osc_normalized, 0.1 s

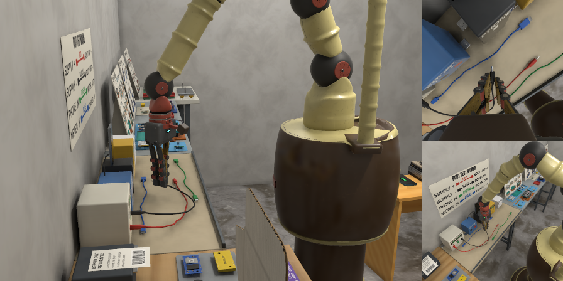R 556 168 60, 0 -1 -100, -48 -88 1, 10. Base. Camera 401 1433 538, 1 -96 -27, -100 -1 -1

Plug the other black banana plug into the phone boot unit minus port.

[-0.021, 0.120, 0.005, 0.009, -0.010, 0.221, 1.00, 0.000, 0.000, 0.000]
